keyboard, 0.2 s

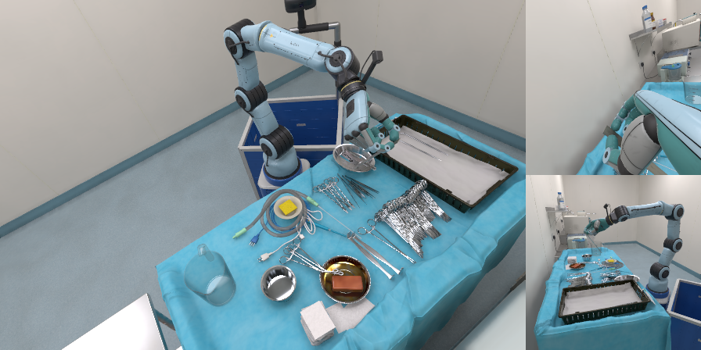R 219 519 530, 65 59 -48, -60 0 -80, 3, tips 21 40 128, 22 68 130, 7 52 81, -12 49 72, -25 48 65. Camera 848, -15 71 68, 98 21 0

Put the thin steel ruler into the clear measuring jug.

> a39 r3 s27 k1 e1 l1 x3 thumb 0 2 -1 index 0 -1 0 middle 0 0 -1
